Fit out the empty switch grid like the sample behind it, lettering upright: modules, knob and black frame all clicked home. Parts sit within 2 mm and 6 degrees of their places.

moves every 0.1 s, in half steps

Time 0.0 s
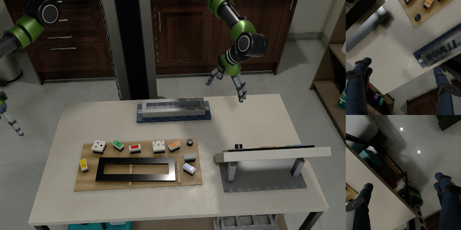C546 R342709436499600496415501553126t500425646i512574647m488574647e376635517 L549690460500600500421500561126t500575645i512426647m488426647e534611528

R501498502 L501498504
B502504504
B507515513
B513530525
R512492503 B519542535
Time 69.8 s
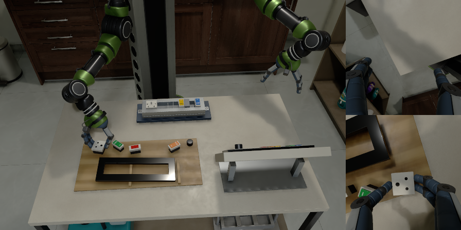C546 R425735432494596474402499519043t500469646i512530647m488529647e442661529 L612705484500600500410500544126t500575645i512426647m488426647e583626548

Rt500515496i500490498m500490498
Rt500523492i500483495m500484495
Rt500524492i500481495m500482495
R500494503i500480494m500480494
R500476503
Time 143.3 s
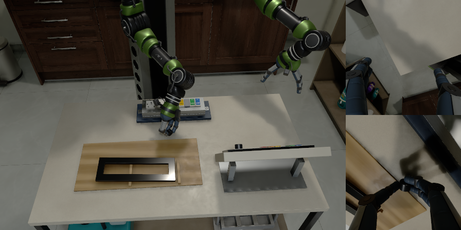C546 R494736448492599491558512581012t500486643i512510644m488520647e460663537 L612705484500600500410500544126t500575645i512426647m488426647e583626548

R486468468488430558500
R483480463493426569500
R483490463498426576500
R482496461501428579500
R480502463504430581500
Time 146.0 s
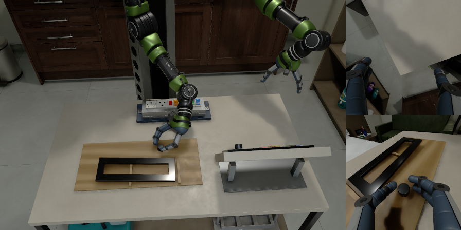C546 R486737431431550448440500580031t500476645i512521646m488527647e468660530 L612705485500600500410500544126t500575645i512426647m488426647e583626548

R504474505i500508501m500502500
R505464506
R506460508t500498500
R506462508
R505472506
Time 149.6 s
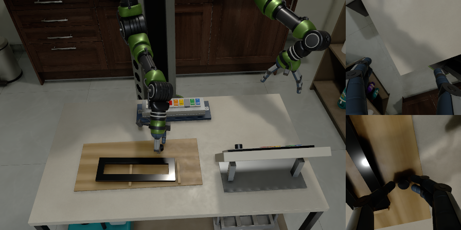C546 R485738431500600501514499599030t500475646i512522646m488523647e459661528 L612705484500600500410500544126t500575645i512426647m488426647e583626548

Rt500505500i500495500m500495500
R500502503t500505500i500495500m500495500
Rt500505500i500495500m500495500
Rt500505500i500495500m500495500
Rt500500499i500495500m500499500
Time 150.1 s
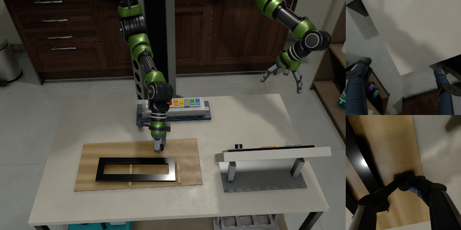C546 R485739431500600500514500599019t500481646i512516647m488518647e459661527 L612705485500600500410500544126t500575645i512426647m488426647e583626548

Rt500499499i500498500m500500499
Rt500510496i500495498m500492497
Rt500520493i500489496m500486495
R500496500t500519493i500489495m500486495
R498478501t500516494i500489495m500485495
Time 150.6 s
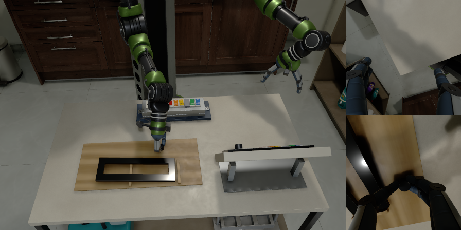C546 R485738431500600501514499599016t500483645i512514646m488518647e459661527 L612705484500600500410500544126t500575645i512426647m488426647e583626548

R499456506496502498500
R495426524486514491500
R491408549474528484500
R484408583467546479500t500516493i500488495m500483494
R478420613471560477500t500518492i500486494m500481493
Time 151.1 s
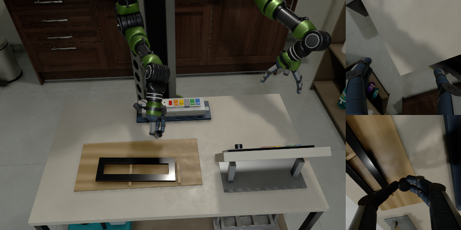C546 R484722440508599485533511594015t500483645i512514646m488518647e454664542 L612705484500600500410500544126t500575645i512426647m488426647e583626548

R475442632486568478500t500521491i500484493m500480492
R471456637504572482500t500522490m500479491
R473468639525570490500
R473474636536566496500t500521490i500484493
R478482623540554503500
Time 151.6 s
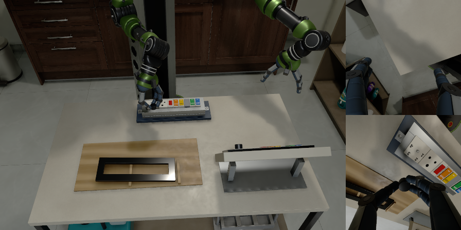C546 R478714466510599487572502569015t500484644i512514646m488518647e445663562 L612705485500600500410500544126t500575645i512426647m488426647e583626547

R481490603535540507500
R485502575525524507500
R489510550516514505500
R494516526
R498514511
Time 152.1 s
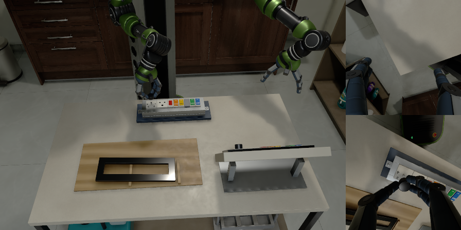C546 R475715482505600502584495554015t500484644i512514646m488518647e443663564 L612705485500600500410500544126t500575645i512426647m488426647e583626547

R499512506
R500508503
hold
hold
hold
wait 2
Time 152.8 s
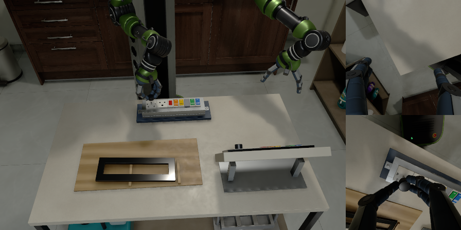C546 R475716482505600503584495553015t500484644i512514646m488518647e443663564 L612705485500600500410500544126t500575645i512426647m488426647e583626547

R500510503
R499518506
R498524507
R498522504
R497518502
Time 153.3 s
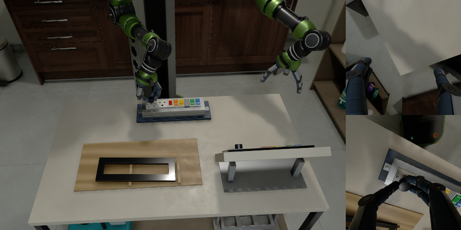C546 R474720482505600503584495553015t500484644i512514646m488518647e442663565 L612705485500600500410500544126t500575645i512426647m488426647e583626547

R498510501
hold
hold
R500500503t500520491i500483493
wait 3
R500500503502502499500
R500502503
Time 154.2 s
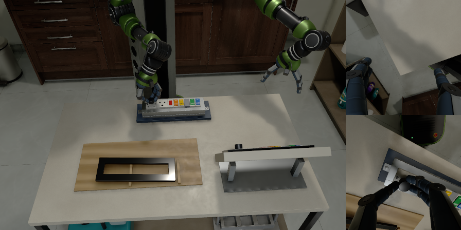C546 R474722482505600503584495554015t500484644i512514646m488518647e442663565 L612705485500600500410500544126t500575645i512426647m488426647e583626547

hold
R498502501
R498502501
R498504501
hold
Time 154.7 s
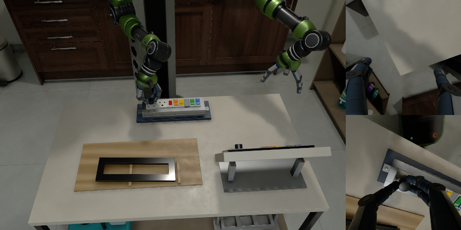C546 R474722483505600504585494553015t500484644i512514646m488518647e443663565 L612705485500600500410500544126t500575645i512426647m488426647e583626547

hold
R501500502
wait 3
R498502501498498501500
R498504501
R498506501
